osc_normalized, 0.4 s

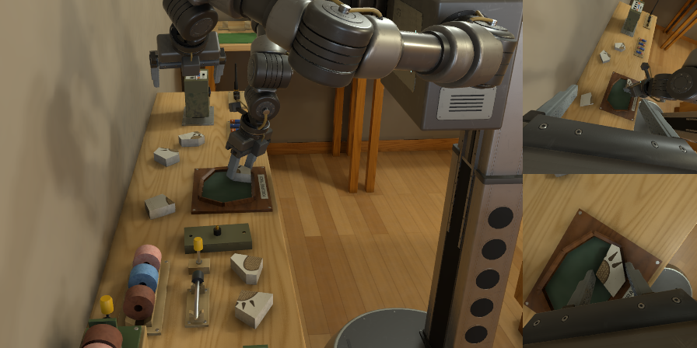R 508 -20 34, 25 -24 -94, -69 -72 0, 54. L 613 152 320, 11 -66 -74, -99 -17 1, 110. Camera 527 1277 646, -5 -90 -43, -100 6 0

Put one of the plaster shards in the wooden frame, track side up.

[0.059, -0.040, 0.228, -0.010, -0.013, 0.137, -0.65, 0.000, 0.000, 0.000, 0.000, 0.000, 0.000, -1.00]
